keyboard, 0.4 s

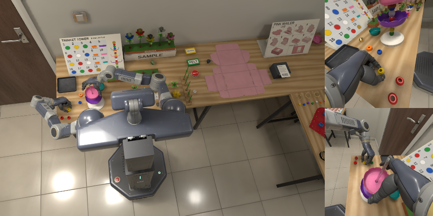R -349 1507 767, -13 93 -35, -94 0 34, 96, tips 15 -16 121, 21 109 122, 4 110 123, -12 111 119, -28 108 100. L -532 1670 707, 35 90 -24, -57 0 -82, 10, tips 16 -27 125, 15 -60 126, 6 -44 72, -10 -40 64, -21 -40 58. Base. Camera 1685, 8 91 40, 100 -8 0

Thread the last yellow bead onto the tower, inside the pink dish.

R> d7 r29 w12 L> d3 r34 w2 x10 thumb 0 -1 0 index 0 0 1 middle 0 0 -2 ring 0 0 -2 little 0 0 -1
